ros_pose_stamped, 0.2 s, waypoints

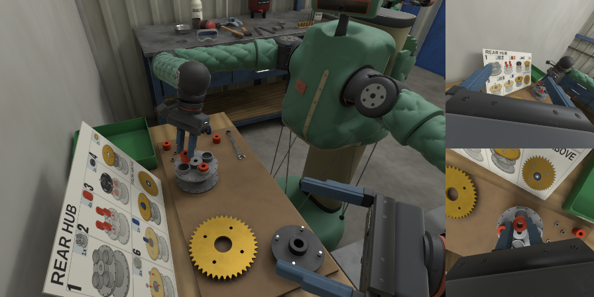R 718 116 139, 26 14 -95, 48 -87 0, 28. L 715 551 345, 59 -80 -7, -79 -60 12, 110. Camera 882 674 616, -35 -69 -63, -89 47 -1
right_pose: {position: {x: 0.7177, y: 0.1156, z: 0.1395}, orientation: {x: -0.957, y: -0.247, z: -0.147, w: 0.037}}
right_gripper: {position: 0.0280}
left_pose: {position: {x: 0.7149, y: 0.5514, z: 0.3452}, orientation: {x: 0.672, y: -0.289, z: 0.589, w: 0.343}}
left_gripper: {position: 0.1100}

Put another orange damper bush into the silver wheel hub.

right_pose: {position: {x: 0.7271, y: 0.1191, z: 0.1321}, orientation: {x: -0.956, y: -0.247, z: -0.151, w: 0.038}}
right_gripper: {position: 0.0181}
left_pose: {position: {x: 0.7148, y: 0.5513, z: 0.3453}, orientation: {x: 0.672, y: -0.290, z: 0.590, w: 0.342}}
